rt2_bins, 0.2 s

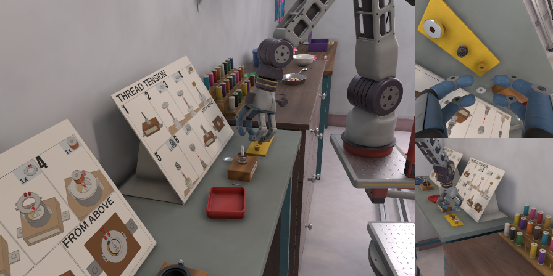R 722 222 51, 27 18 -94, -55 84 0, 30, tips 19 -23 130, 18 23 131, -18 23 130, -18 -23 130. Base. Camera 729 1150 484, 12 -90 -41, -99 -10 -7

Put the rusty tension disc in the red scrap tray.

0 135 150 147 128 126 132 194 128 128 128 128 128 128 128 128 128 128 128 128 128 128 128
